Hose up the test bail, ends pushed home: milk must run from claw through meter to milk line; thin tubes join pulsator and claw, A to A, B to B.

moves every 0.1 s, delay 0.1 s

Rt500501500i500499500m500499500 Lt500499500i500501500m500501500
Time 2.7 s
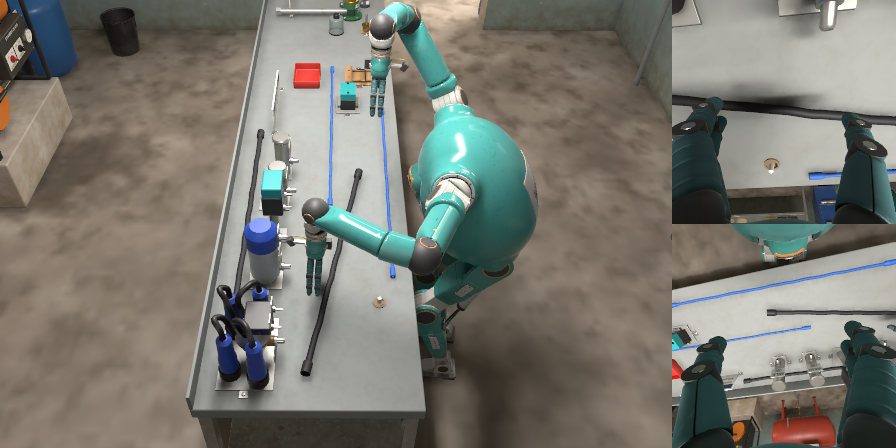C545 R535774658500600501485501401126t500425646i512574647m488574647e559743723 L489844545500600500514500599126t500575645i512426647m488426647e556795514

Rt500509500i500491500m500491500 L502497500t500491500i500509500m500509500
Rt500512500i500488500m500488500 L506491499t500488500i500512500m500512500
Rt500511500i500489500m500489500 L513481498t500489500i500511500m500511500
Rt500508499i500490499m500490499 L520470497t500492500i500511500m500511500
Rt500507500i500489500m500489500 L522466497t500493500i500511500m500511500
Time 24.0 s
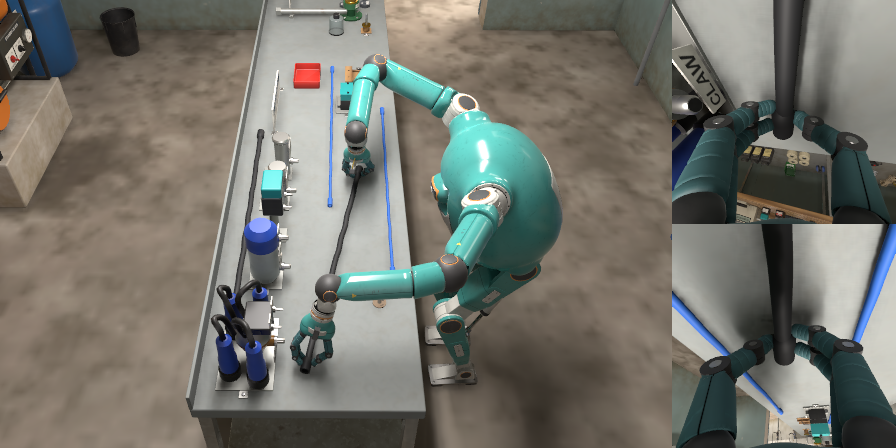C545 R521856670505595530401500516018t500481645i512515646m488518646e538787724 L484856480474593475596521479017t500517644i512484646m488483646e573801505

R501472506498484500500t500527486i500478490m500478491 L504470506502513499500
R500480506498483500500t500525488i500480491m500480492 L503479509503515499500
R499484506498482500500e509492510 L503483511503515499500
R498486506498482499500 L503486514502515499500
R496488506498482499500 L502488517502515499500
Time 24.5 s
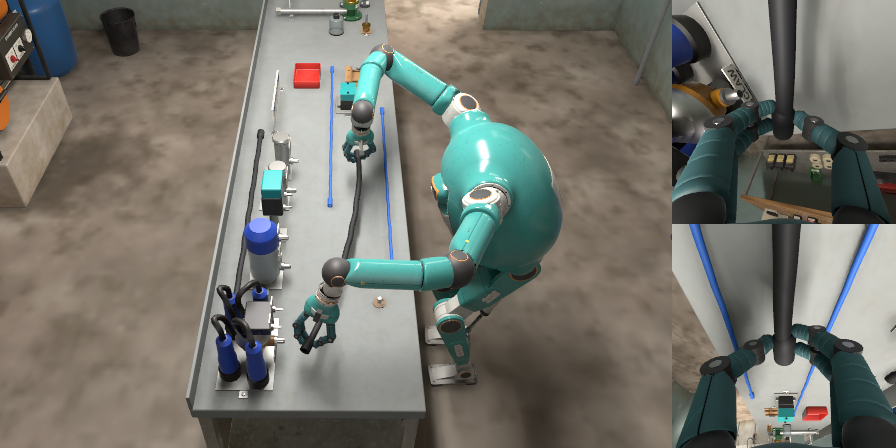C545 R521842673496596527401499487017t500481644i512515647m488518646e543780729 L486841484470594485588521457017t500517644i512484646m488483646e576797505

R494490507498482499500i500479491 L501490521502515499500
R491491508497482499500t500529485i500476489m500477490 L500491524502515499500
R489492509497482499500t500532482i500474487m500474488 L501492527502515498500
R488494510498482499500t500534480i500472485m500472487 L500493530502515497500
R486496510498482499500 L499495532501515496500
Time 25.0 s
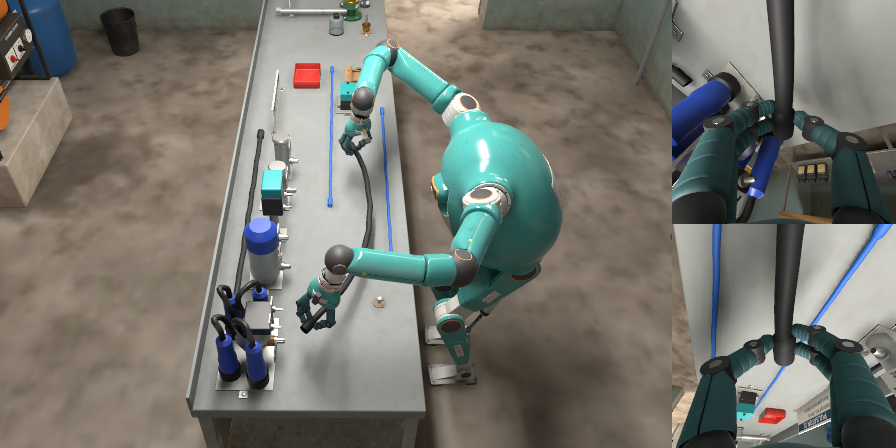C545 R517836677490597520411500455017t500482644i512515647m488518646e547781736 L487835496470595496573521435017t500517644i512484646m488483646e577796505

R484496510498482499500 L499497534499515496500e491498504
R484497509498482499500t500533481 L499497535499515496500e490496505
R484498507498481499500 L499498535499515495500
R484500505498481498500 L499500535499515495500
R483501503499482498500 L499501535498515495500
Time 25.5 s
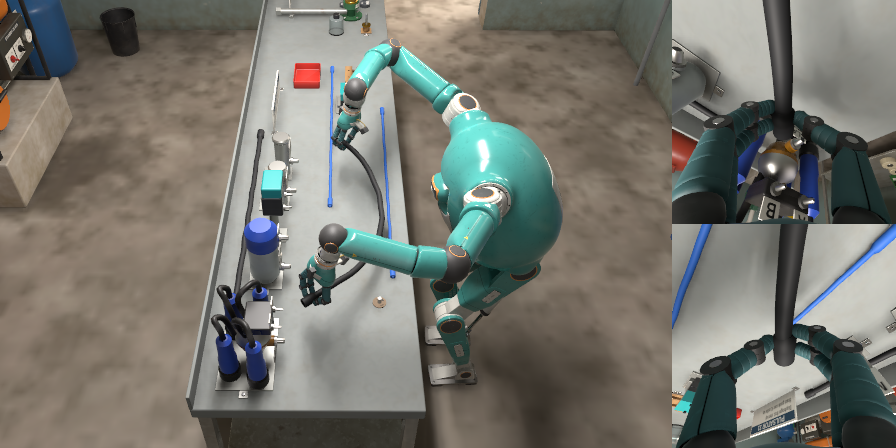C545 R509835682486598513431499428017t500482644i512515647m488518646e550783742 L487833515477597502553515417017t500517644i512484646m488483646e572795507

R483502501499482498500 L499502534498515496500
R484504499499481498500e497502497 L499504534498515496500
R484505497499481498500e496504497 L499505533498515496500
R484505496499482498500e493506494 L499506533498515496500
R484506494499482498500 L499508533497515496500
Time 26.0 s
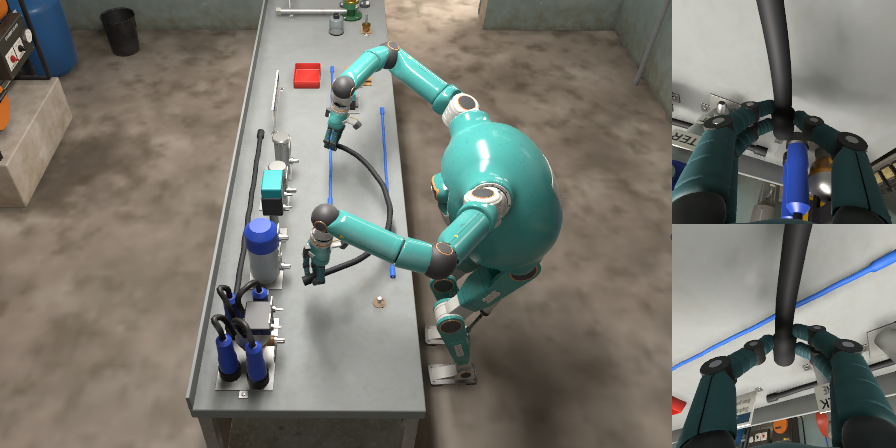C545 R500836682487599506460500409017t500482644i512515647m488518646e548786741 L486835534485599503529508405017t500517644i512484646m488483646e565796511

R483508492499482498500 L499510534497515497500e484500511
R482510492499482498500 L498512534498515497500e485501511
R482512491499482498500 L497514534498515497500e484503512
R483516493500486498500 L494518526498511498500
R484518495500491499500 L492521517499507499500
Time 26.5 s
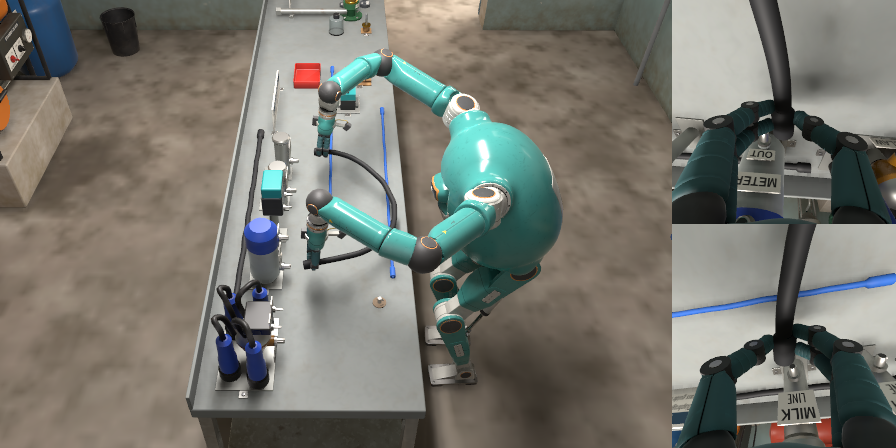C545 R490841678490600501492500400017t500482644i512515647m488518646e543791736 L486841552491600501502501400017t500517644i512484646m488483646e556797517

R489517498500495500500 L493520507500504499500
R493511499 L494514502
R497506500 L497507500
hold
L500500500
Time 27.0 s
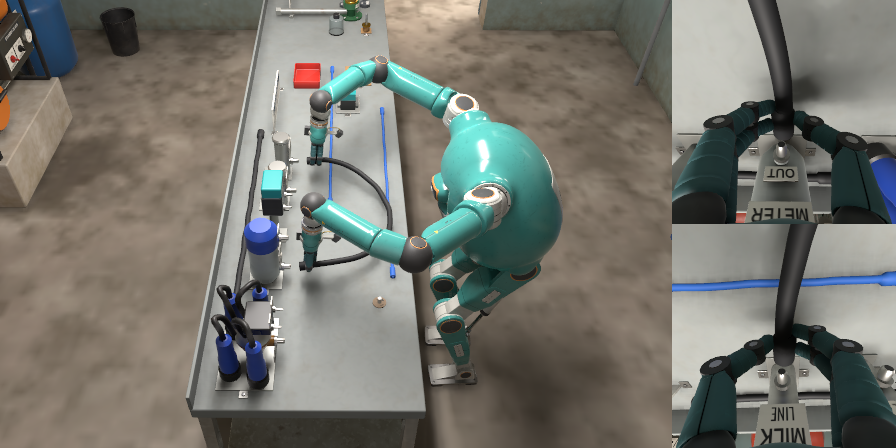C545 R485848677491600500501500400017t500482644i512515647m488518646e540795733 L483850557492600501495500400017t500517644i512484646m488483646e552800520

hold
R500499500500500499500
hold
hold
hold
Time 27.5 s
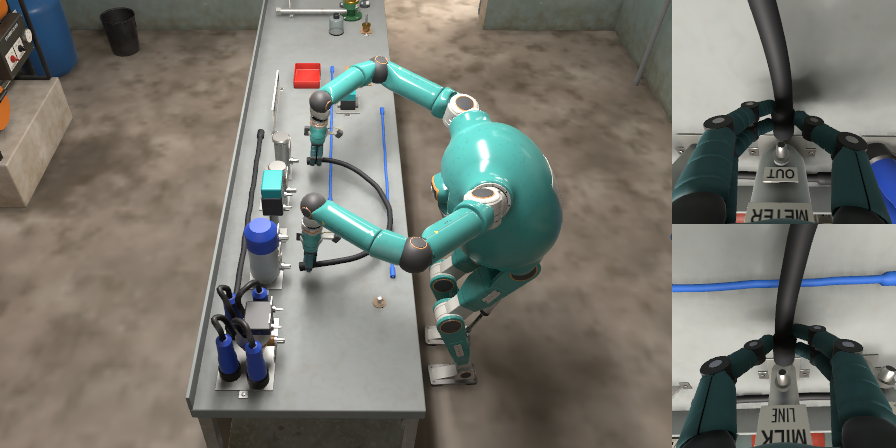C545 R485849677491600500500500400017t500482644i512515647m488518646e540795733 L483850557492600501495501400017t500517644i512484646m488483646e552800520

hold
R500500500
R496501501500498501500 L496500501500501501500
R492501502500498502500 L492501502500501504500
R490502502499498506500 L492502502500501507500
R489503502499498509500 L493503501500501510500
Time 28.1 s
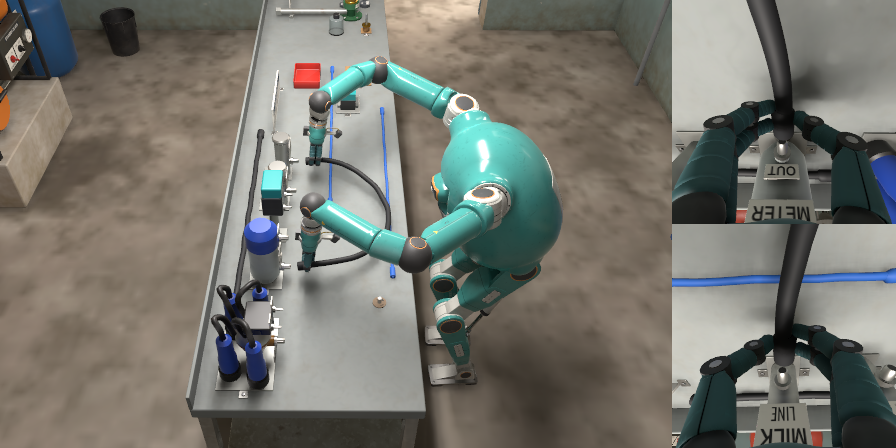C545 R483849677490599500502500400017t500482644i512515647m488518646e539795733 L481850557489599501494500400017t500517644i512484646m488483646e552801520

R492503502499499511500 L495503500500501511500
R495503501500499510500 L496503500501501510500
R494502500500499507500 L494501500501501507500
R491502500500500505500 L492501500500500504500
R492501500 L493501500500500502500
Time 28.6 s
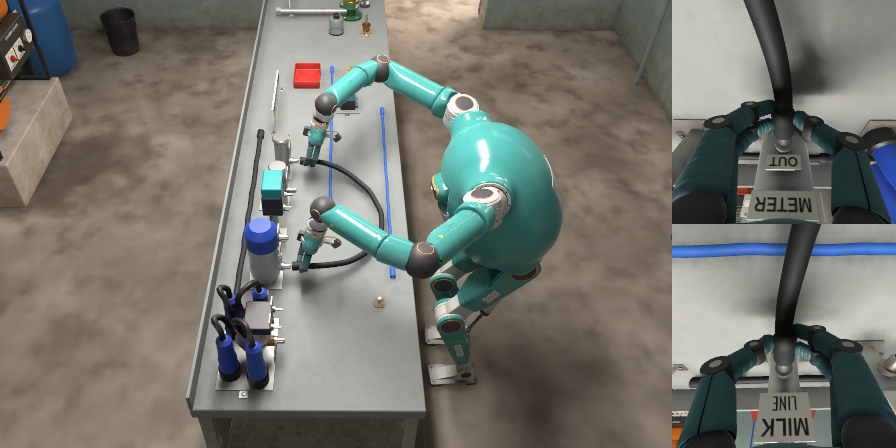C545 R478851678473596499504500400017t500482644i512515647m488518646e541796737 L477851557472596502493500400017t500517644i512484646m488483646e556802516

R495500500 L495500500
hold
hold
hold
R495500500e500496498 L495499500
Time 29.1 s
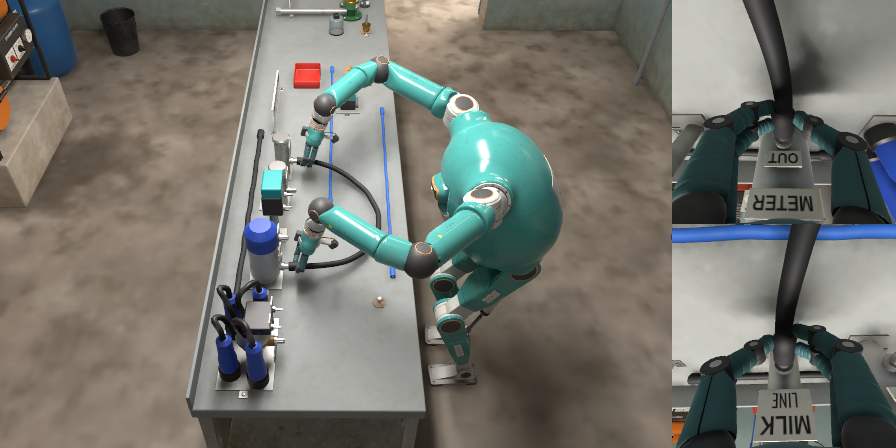C545 R476851678470596499503500400017t500482644i512515647m488518646e541797736 L475852557470595502494500400017t500517644i512484646m488483646e555802517

R491500500e498499496 L491500500
R487501500e498501496 L488500500
R485502500 L486501500
R487502499 L488501500
R486503499 L487502500
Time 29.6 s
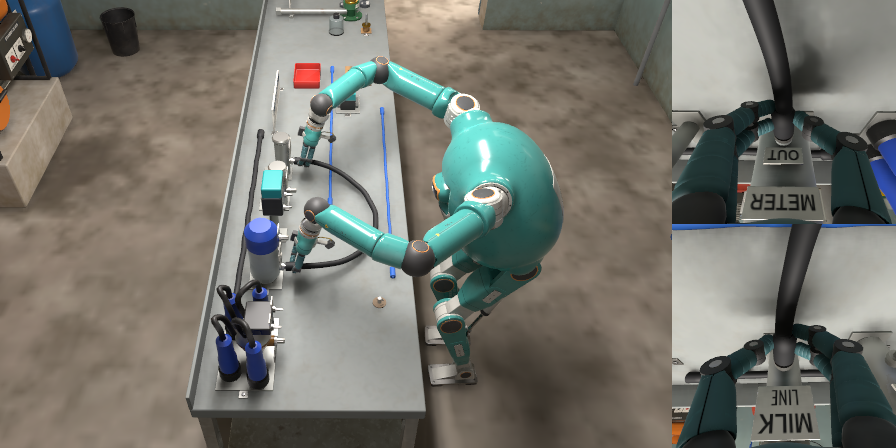C545 R474851678471596500503501400017t500482644i512515647m488518646e540796734 L472852557471596502493500400017t500517644i512484646m488483646e553803519

R485504500 L485502500
R484504500 L485502500
R485503500499500502500
hold
hold
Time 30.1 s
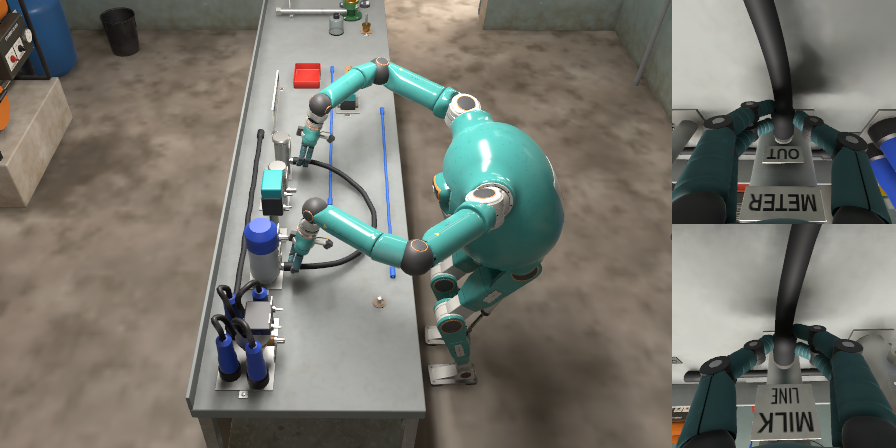C545 R473851678471596499503500400017t500482644i512515646m488518646e539797733 L471852557471596502493500400017t500517644i512484646m488483646e551803520

R492503499 L493501500
R497501499 L498501500
R501500500 L501500500
R503499500 L503500500
R503499499 L503500500
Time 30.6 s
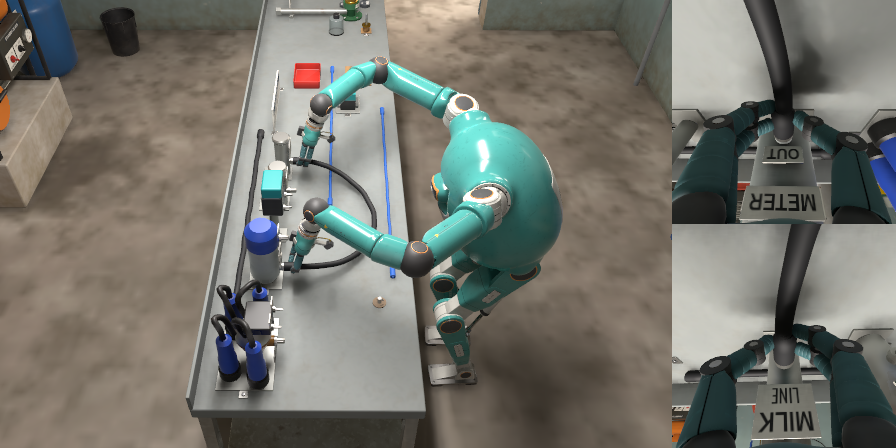C545 R473851678470595499503500400017t500482644i512515647m488518646e540797735 L471852557470595502493500400017t500517644i512484646m488483646e553803518

hold
hold
Rt500530484i500475488m500475489 L503500500500500500500t500471484i500524488m500525489
Rt500515493i500489494m500488495 Lt500485493i500511494m500512495
Rt500497500i500505499m500503500 Lt500503500i500496499m500497500
Rt500491502i500510500m500508501 Lt500510502i500490500m500492501
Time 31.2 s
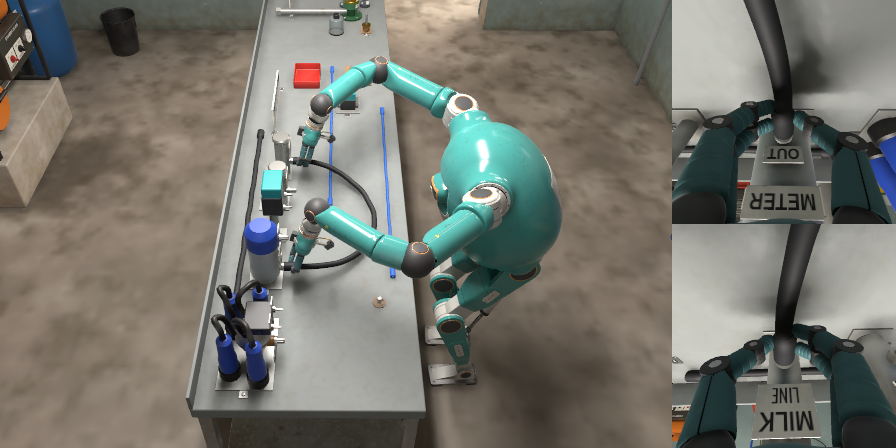C545 R473851678470595499503500400017t500482644i512516647m488518646e540796735 L471852557469595502493500400017t500517644i512483646m488482646e554803518

Rt500490501i500511500m500509500 Lt500511502i500490501m500491501
R502500500t500491501 Lt500510502i500492501
Rt500497500i500503500m500503500 Lt500503500i500497500m500497500
hold
Rm500499500
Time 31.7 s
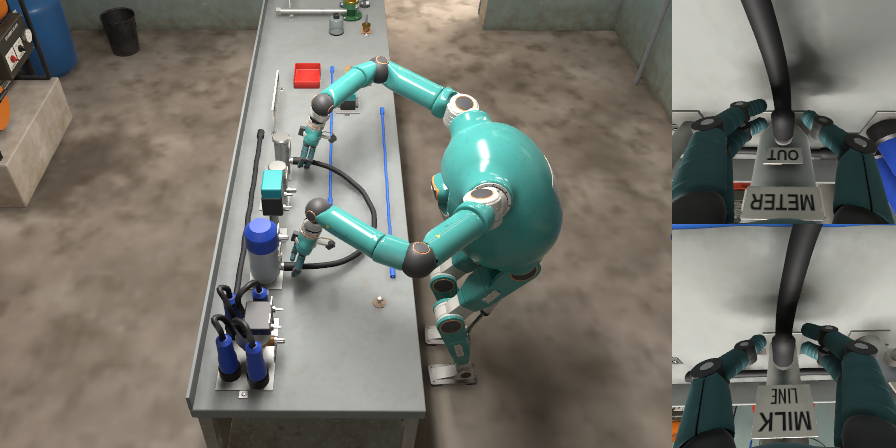C545 R474851678470595499503500400038t500472645i512527646m488527646e541796735 L472852557469595502493500400038t500529646i512473647m488473647e554803518

Rt500501500 Lt500499500
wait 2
R501494501 L501494500
R504486501500501500500 L504486500
R512474502500503500500 L513473504500497500500
R519467503501506499500 L520467510500493499500e505483499
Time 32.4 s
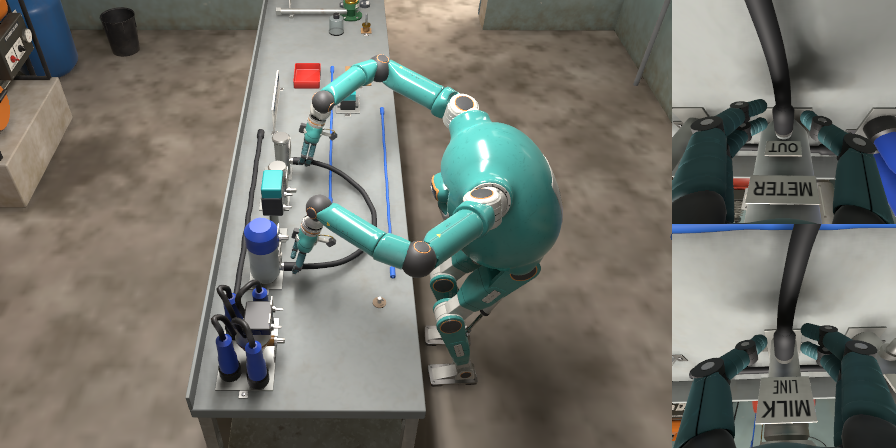C545 R475847678470595499502500400036t500473645i512526646m488526646e541795736 L474848557470595502494500400037t500527646i512474646m488474647e554802518

R518473504500511498500 L518474517501488498500e498485505
R513487505500515497500 L512488524501484497500t500499500m500501500e489492511
R508498506500517496500t500504499i500497499m500497499 L507499528501482496500t500496499i500503499m500503499e483497515
R505500507500517496500t500500501i500500501m500500501 L505502528501481496500t500499500i500500501m500501500e481499518
R505499507499517497500t500506499i500496500m500496500 L505502528501481497500i500501500e482498518
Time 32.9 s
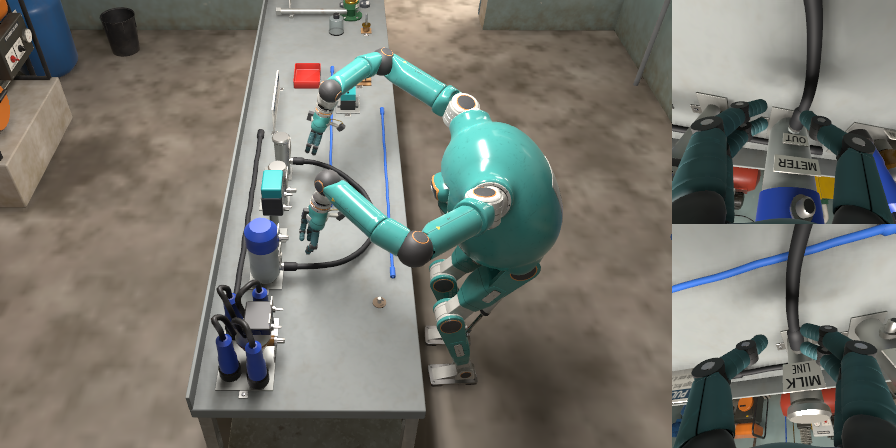C545 R483837681475597506478500403034t500474645i512525646m488525646e544789736 L481839569474597496520501402034t500525645i512475646m488475646e552796521

R506500506499518497500t500499500i500501500m500501500 L506502529501482497500e483498519
R506500507499518497500t500499500i500499500m500499500e501495499 L506501530502482497500e483498520
R505501507499517497500i500501500m500501500 L505503530502482497500e484499521
R505500508498517497500 L505502530502482498500
R506501508498517497500 L506503530502482498500
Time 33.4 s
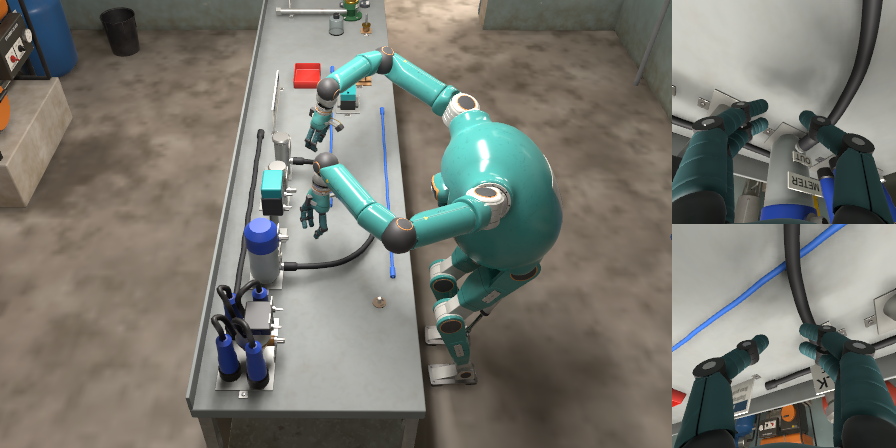C545 R486837685483598511447500415033t500474645i512525646m488525646e544788736 L485841585482598491552501415034t500526645i512475646m488475647e543795532

R506500507498517497500 L506502531503481498500
R506500507498517498500 L506502531503482498500
R506500508498517498500 L506502532503482498500
R506500508498517498500 L506502532503482498500
R506500508498517498500 L506502532503482499500e490497524
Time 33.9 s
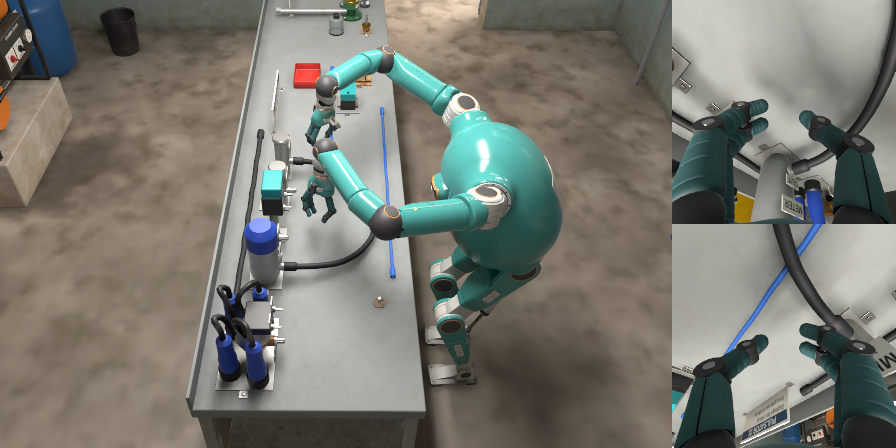C545 R490837689491599511423500437034t500474645i512525646m488525646e545788738 L489842602490599491578502438034t500526645i512475646m488475647e536796545

R506500508497517498500 L506502532503482499500
R506500508497518498500 L506502532503482499500
R506500508497518498500 L506503532503482499500
R506500508497517499500 L506503533503482500500
R507501509497517499500e508497509 L507503533504481500500
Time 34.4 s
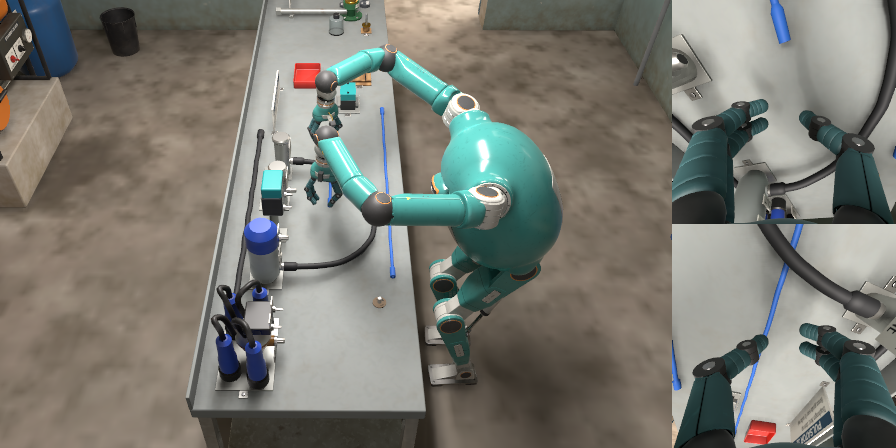C545 R493837693497600508406500466034t500474645i512525646m488525646e547788741 L492843619495600493595503468034t500526645i512475646m488475647e531796557

R507502509497517499500 L507504534504482500500
R507502508497517499500 L507505534503482500500
R506505508498514499500 L506507531503485500500
R506506508498511500500 L505507527502489500500e498500519
R505506506498507500500 L504507519501494500500
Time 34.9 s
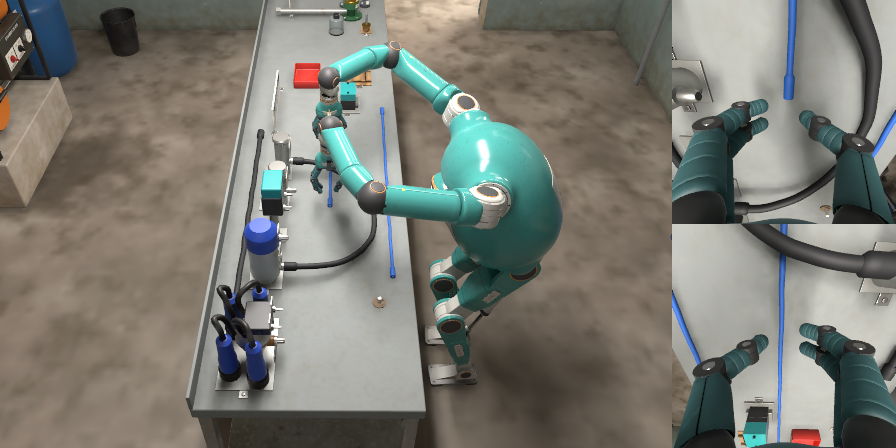C545 R497839698500600503400500494034t500474645i512525646m488525646e551788746 L496846637497600498600503499034t500526645i512475646m488475647e528797570

R503505504499505500500 L503504512501496501500
R501503501 L501502505
hold
hold
hold
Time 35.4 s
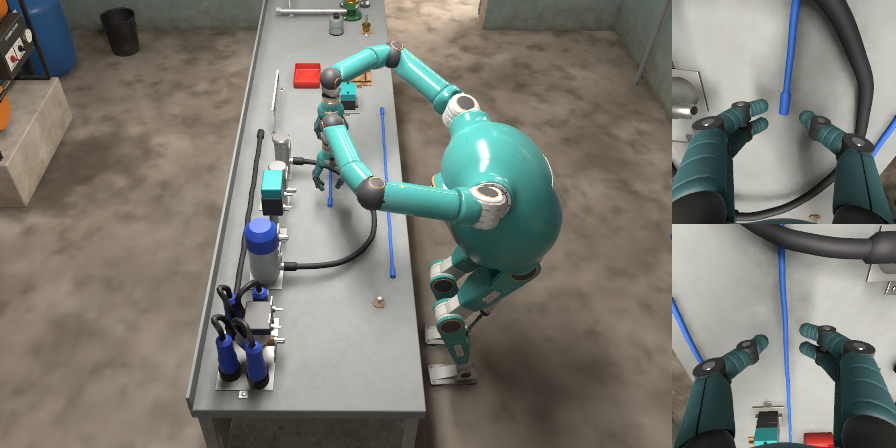C545 R498841699500600502400500501034t500474645i512525646m488525646e553789748 L497847642496600498600504504034t500526645i512475646m488475647e528797575

L500501500
L500506500500501500500
R500500500 L500513501500503500500
L500520502500504500500
L500524502500503500500
L500523501500502500500
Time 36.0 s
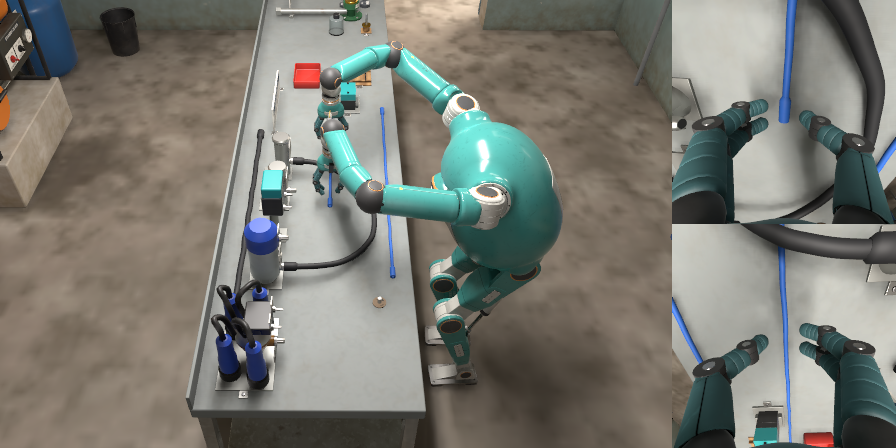C545 R498841699500600502400500500034t500474645i512525646m488525646e553789748 L497854642496600498600504500034t500526645i512475646m488475647e528800574

L500518501
L500513500
L500509500
L500505500
L500503500
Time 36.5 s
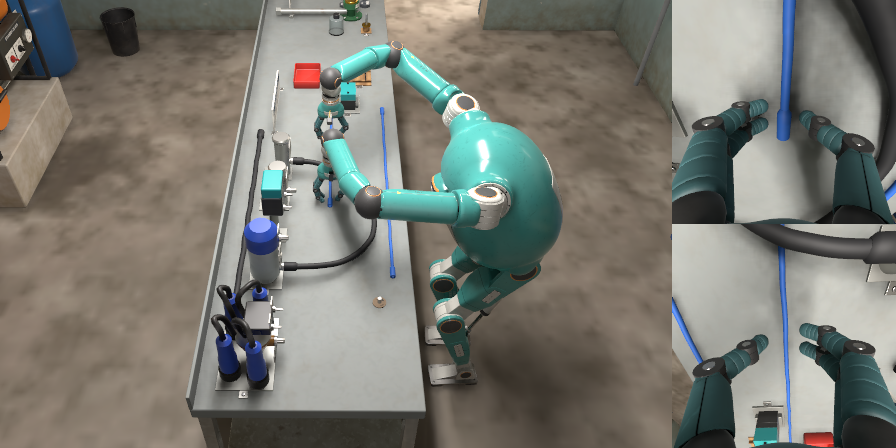C545 R498841699500600502400500501034t500474645i512525646m488525646e553789748 L497862642496600498600504499034t500526645i512475646m488475647e527805574

hold
L500502500t500496500i500503500m500504500
Lt500495500i500504500m500505500
Li500504500m500505500
Lt500495500i500504500m500505500
Lt500495500i500504500m500505500
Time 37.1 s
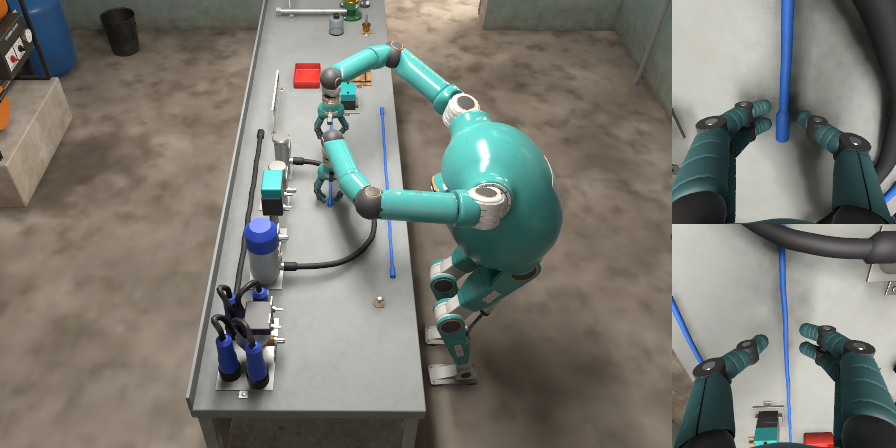C545 R498841699500600502400500501034t500474645i512525646m488525646e553789748 L497862643496600499600504499026t500522645i512478646m488479647e527805574

Li500504500m500505500
Lt500495500i500504500m500505500
Lt500495500i500504500m500505500
Li500504500m500505500
Lt500501500i500504500m500501500
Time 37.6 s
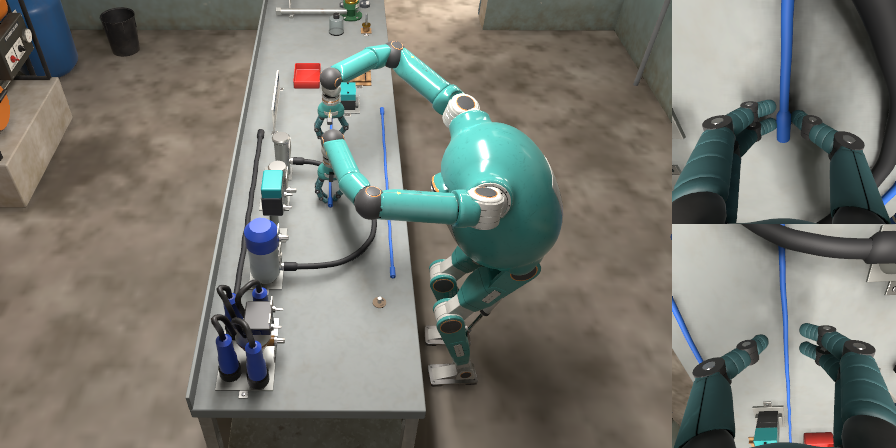C545 R498841699500600502400500501034t500474645i512525646m488525646e553789748 L497862643496600499600504499014t500516645i512484646m488485647e527805574

Lt500501500i500504500
Li500504500m500500499
Li500504500
Li500505500
Li500505500
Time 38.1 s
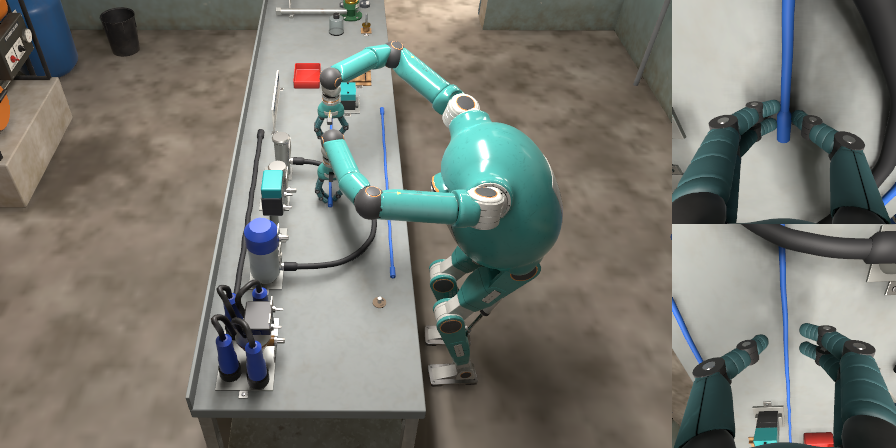C545 R498841699500600502400500501034t500474645i512525646m488525646e553789748 L497862643496600499600504499013t500517645i512488647m488485647e527805574

Li500505500
L500502499i500506499
Li500507499
Li500507499
Lt500494498i500507497m500505499
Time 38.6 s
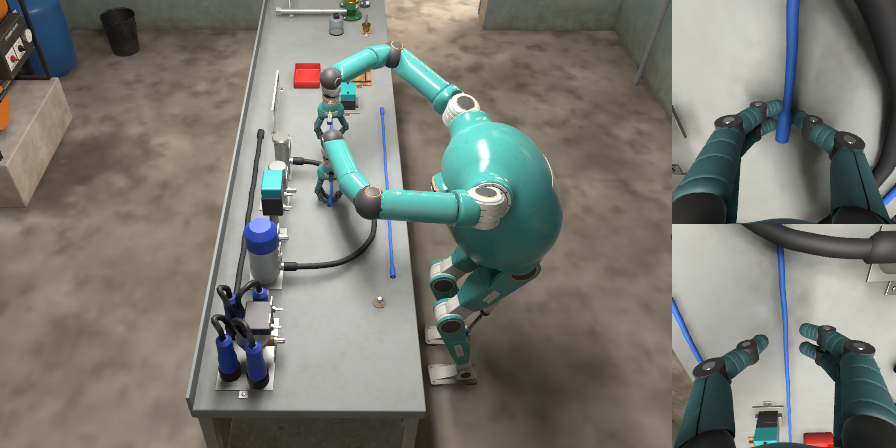C545 R498841699500600502400500501034t500474645i512525646m488525646e553789748 L497862643496600499600504499012t500517645i512491648m488485646e527805574

Lt500479491i500517492m500516494
Lt500467481i500526484m500525488
Lt500465478i500529482m500527486
hold
hold
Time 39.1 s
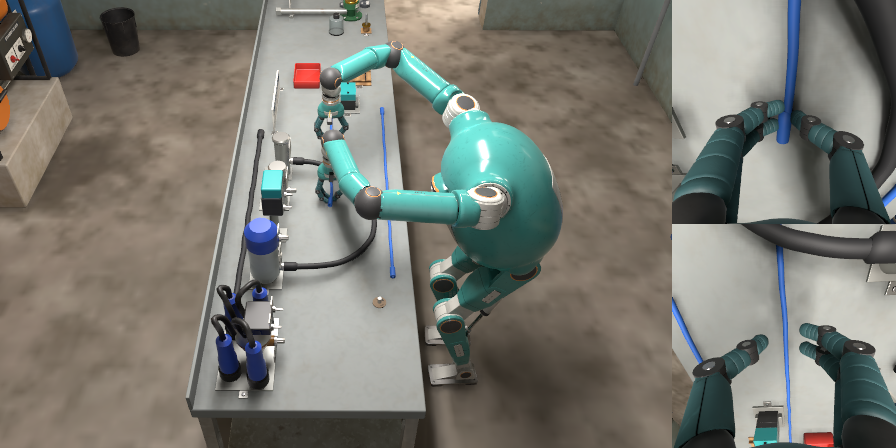C545 R498841699500600502400500501034t500474645i512525646m488525646e553789748 L497862643496600499600504499007t500515644i512493647m488488646e527806574

L500493498t500471483i500525486m500522489
L500486493t500475486i500522488m500519491
L499477479500500499500t500477489i500520490m500517493
L499473464t500479490i500519491m500515493
L498474455500500499500t500480491i500518492m500514494
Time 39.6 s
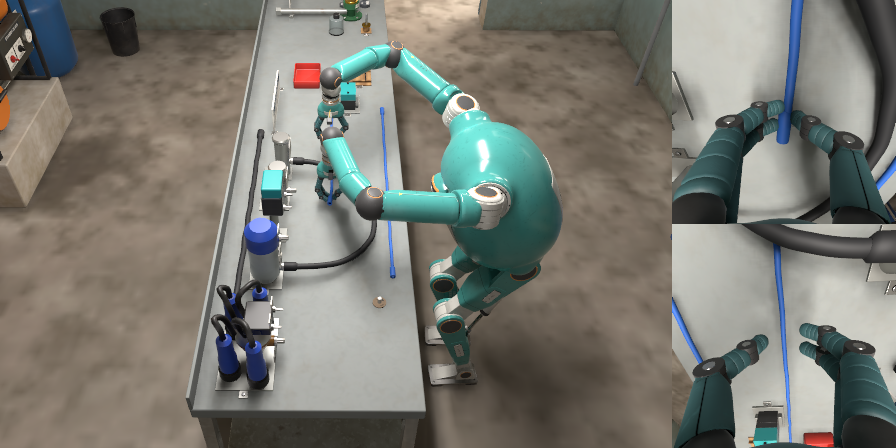C545 R498841699500600502400500501034t500474645i512525646m488525646e553789748 L497855636497600499600503499007t500515644i512493647m488488646e527803570

L499478451499500498500t500481492i500517492m500513494
L499482450499500498500t500482492i500516492e512490463
L499485450e515490462
L499488449500500499500t500483492m500512494
L499491448m500512495
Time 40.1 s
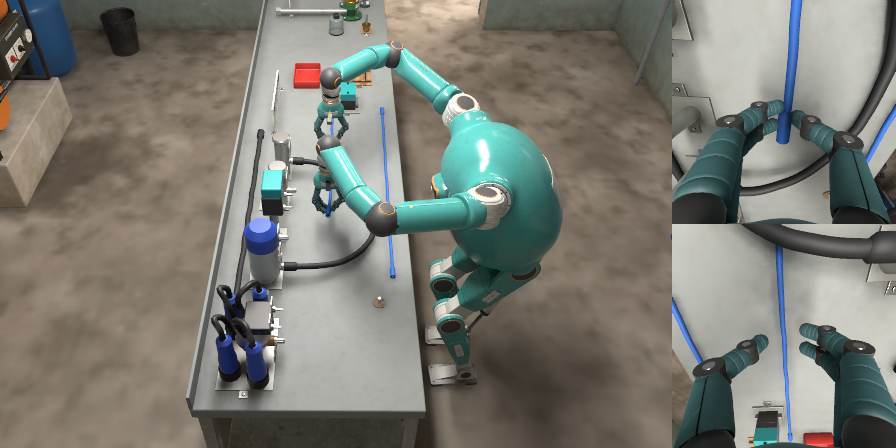C545 R498841699500600502400500501034t500474645i512525646m488525646e553789748 L496845609498600498600502499008t500515645i512492647m488488646e533797549

L499494448t500483493i500515493
L500494448500500499500
L500495448
L500496448499499499500e523496472
L499498448
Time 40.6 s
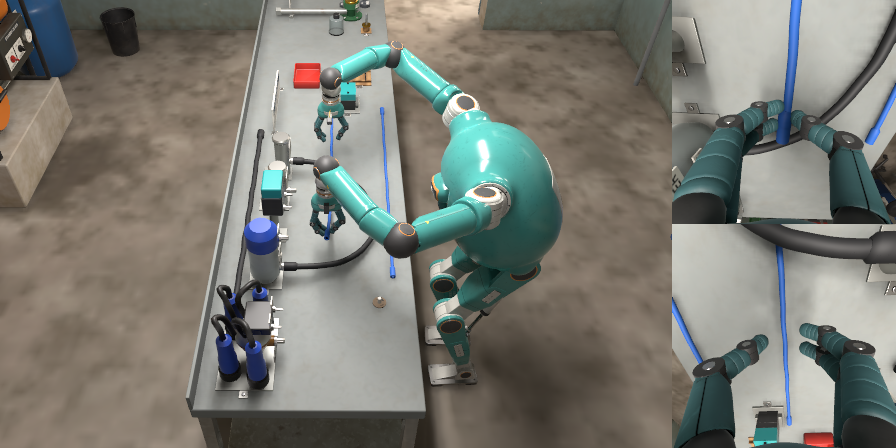C545 R498841699500600502400500501034t500474645i512525646m488525646e553789748 L495841584500600498600500499008t500515645i512492647m488488646e544797530

L499498448
L500499448
L500499447
L500499447
L500500447
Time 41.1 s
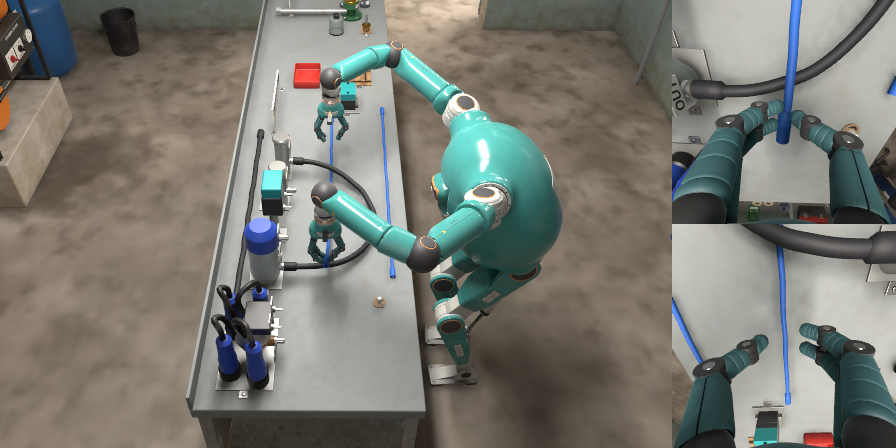C545 R498841699500600502400500501034t500474645i512525646m488525646e553789748 L495841552500600498600500500008t500515645i512492647m488488646e556797517

L499500448
L499500448e515497491
L500500448
L500499448
L500499447
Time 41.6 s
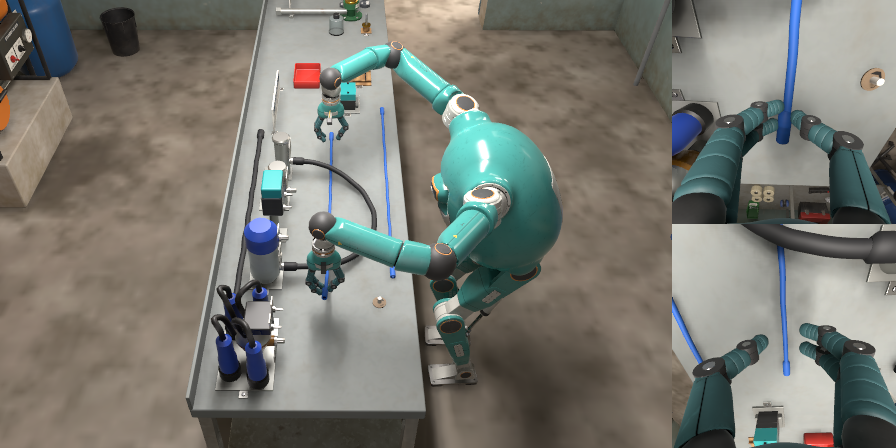C545 R498841699500600502400500501034t500474645i512525646m488525646e553789748 L494840523500600498600500500008t500515645i512492647m488488646e565796511

L499500449
L500500456
L500500467
L500500478
L500500486
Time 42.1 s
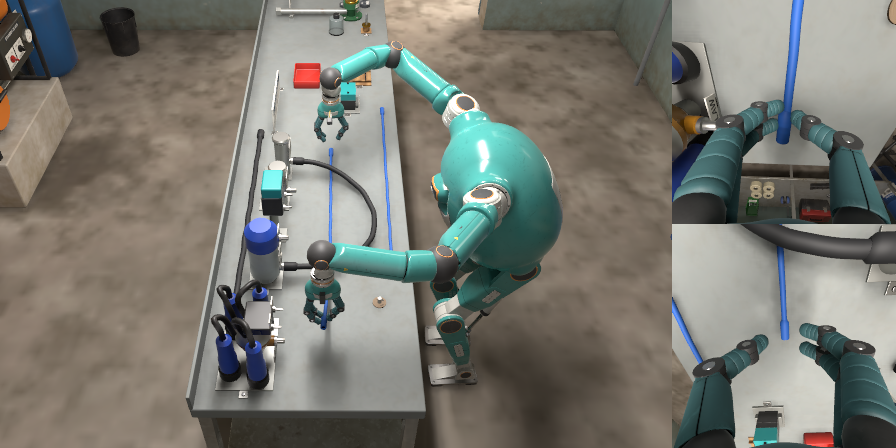C545 R498841699500600502400500501034t500474645i512525646m488525646e553789748 L494840500500600498600500500008t500515645i512492647m488488646e566798510

hold
hold
L500500500
hold
hold
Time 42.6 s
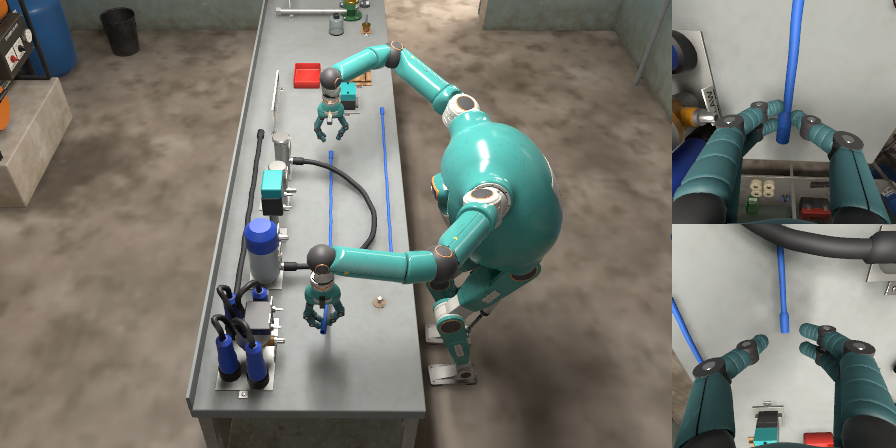C545 R498841699500600502400500501034t500474645i512525646m488525646e553789748 L494840498500600497600500500008t500515645i512492647m488488646e566798510

hold
B500504500
B500508500
B500513500
L500501498501500500500 B500518500
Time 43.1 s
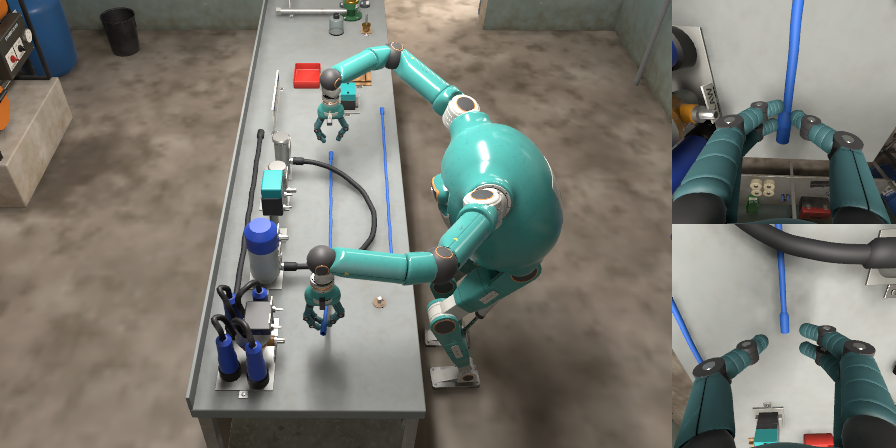C545 R498841697500600502400500501034t500474645i512525646m488525646e553789747 L494840496500600497600500500008t500515645i512492647m488488646e566798508

B499523500
B499526501
B500529501
R500500500 L500500500 B500532500
B500534500
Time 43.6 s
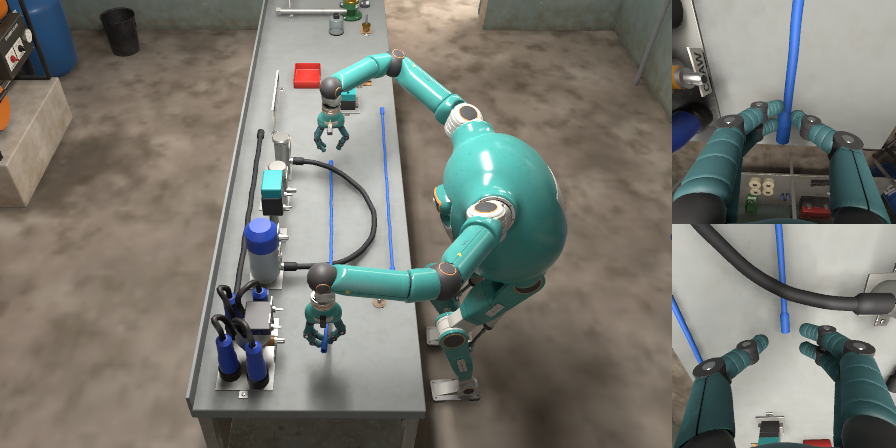C545 R498841683500600502400500500034t500474645i512525646m488525646e553789734 L494840481500600498600500500008t500515645i512492647m488488646e566798496

B499536500
L500500500 B499537501
B499537501
B500537500
B500536500
